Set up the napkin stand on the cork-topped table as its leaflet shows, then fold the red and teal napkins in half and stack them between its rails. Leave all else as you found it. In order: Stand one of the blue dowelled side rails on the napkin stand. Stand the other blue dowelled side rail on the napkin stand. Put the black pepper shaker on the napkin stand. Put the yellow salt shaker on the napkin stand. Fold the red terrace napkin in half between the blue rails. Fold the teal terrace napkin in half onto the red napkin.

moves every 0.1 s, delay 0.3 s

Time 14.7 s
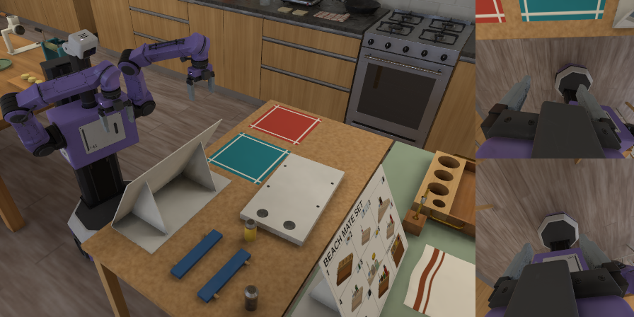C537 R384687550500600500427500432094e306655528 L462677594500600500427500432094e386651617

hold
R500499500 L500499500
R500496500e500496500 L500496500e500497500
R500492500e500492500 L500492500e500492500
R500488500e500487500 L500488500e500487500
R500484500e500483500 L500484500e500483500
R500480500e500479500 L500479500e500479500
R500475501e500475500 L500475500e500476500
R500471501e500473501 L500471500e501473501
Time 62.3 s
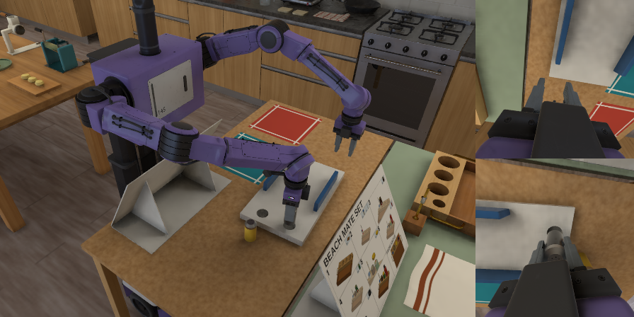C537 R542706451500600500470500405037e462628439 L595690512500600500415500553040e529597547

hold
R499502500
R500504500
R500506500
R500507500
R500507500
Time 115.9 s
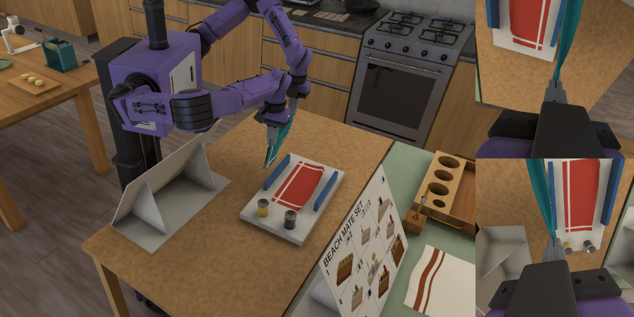C537 R528670496500600500589500455001e473602437 L553671544500600500411500545002e517584617

L499499503
R500499503
L499499503
hold
hold
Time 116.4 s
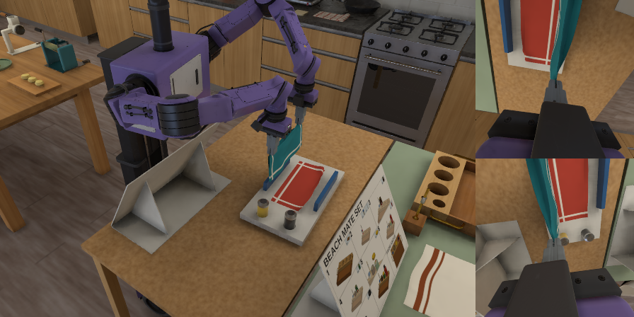C537 R528670486500600500585500447001e466602430 L556671532500600500415500553002e528584605

hold
hold
hold
hold
hold
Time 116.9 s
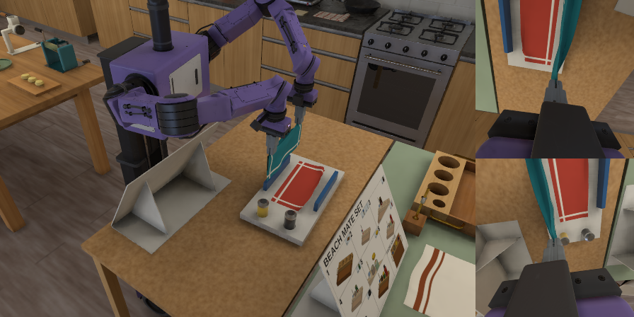C537 R527670486500600500585500447001e465602430 L556670532500600500415500553002e528584605

hold
hold
hold
hold
hold
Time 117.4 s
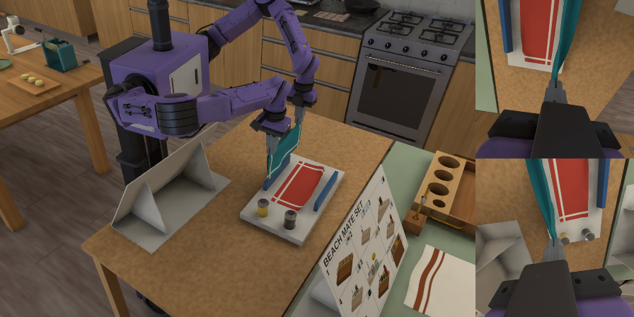C537 R527670486500600500585500447001e465602430 L555670532500600500415500553002e528584605

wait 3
R501508500 L501508500
R501517500 L501517500
R502528500 L502527500
R503533500 L504533500
R504536499e506520499 L504535500
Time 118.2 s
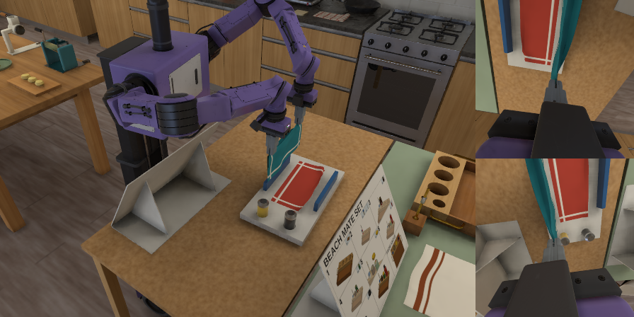C537 R527671486500600500585500447001e465602430 L555671532500600500415500553002e528584605

R505536498e506522499 L505535499
R509532496 L509532496
R513528493500500499500 L514528493
R518522489 L519522489
R521518487 L522518487499499500500
